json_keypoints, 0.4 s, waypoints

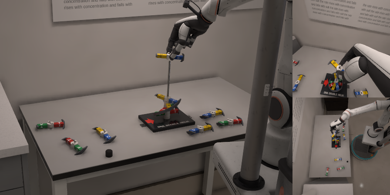R 591 253 304, -4 42 -90, 99 11 0, 9, tips 22 45 176, 22 86 178, 9 64 89, -14 61 80, -31 59 72. Camera -1015 623 794, 91 -16 -38, -16 -99 3
{"arm": {"points": [596.3, 201.7, 412.3, 576.8, 251.1, 303.8, 605.8, 254.2, 303.9], "thumb": [21.5, 44.7, 176.1], "index": [22.1, 86.3, 178.0], "middle": [9.5, 64.0, 89.2], "ring": [-14.2, 60.5, 79.8], "little": [-31.0, 58.8, 72.1]}}

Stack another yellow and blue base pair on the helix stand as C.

{"arm": {"points": [596.3, 201.4, 402.0, 581.6, 251.2, 293.4, 601.5, 253.4, 293.5], "thumb": [23.3, 59.0, 171.5], "index": [24.3, 71.6, 173.5], "middle": [9.4, 64.2, 89.4], "ring": [-14.8, 60.2, 80.2], "little": [-30.3, 58.5, 72.5]}}
